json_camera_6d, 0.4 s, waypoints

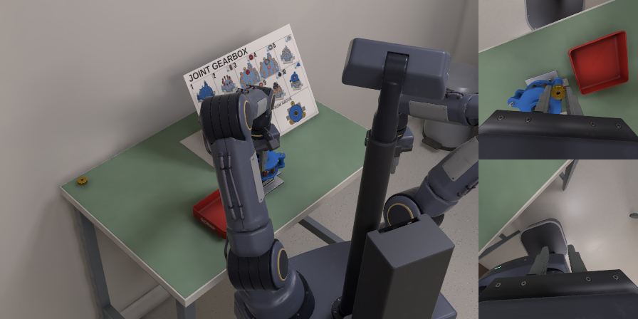R 378 25 1717, 0 76 66, 99 -10 11, 35. L 45 21 1757, 0 75 66, -93 23 -27, 25. Base. Camera 1282, 0 -75 -66
{"right": {"position": [0.378, 0.025, 1.717], "rotation": [-0.154, -0.648, 0.746, 0.988, -0.103, 0.115], "gripper": 0.035}, "left": {"position": [0.045, 0.021, 1.757], "rotation": [0.355, 0.618, -0.701, -0.935, 0.233, -0.268], "gripper": 0.025}, "base": [0.000, 0.000, 0.000]}

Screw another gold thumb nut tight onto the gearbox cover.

{"right": {"position": [0.378, 0.026, 1.717], "rotation": [-0.154, -0.648, 0.746, 0.988, -0.103, 0.114], "gripper": 0.035}, "left": {"position": [0.045, 0.022, 1.756], "rotation": [0.333, 0.621, -0.710, -0.943, 0.219, -0.250], "gripper": 0.040}, "base": [0.000, 0.000, 0.000]}
